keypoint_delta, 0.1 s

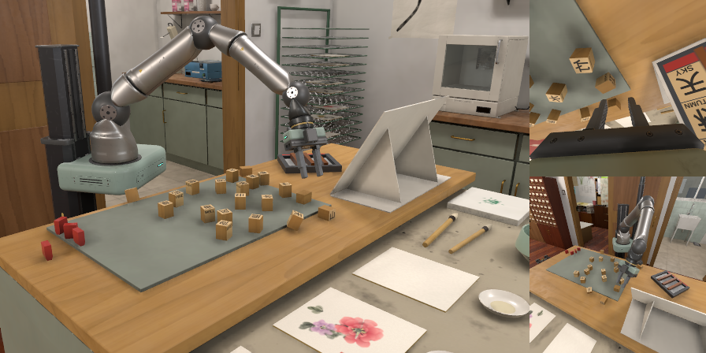R 133 380 1229, 19 88 -44, 91 0 40, 37. Base. Camera 468, 0 30 95, 100 -1 0

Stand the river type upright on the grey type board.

R517503511463495498472495465 B500500500
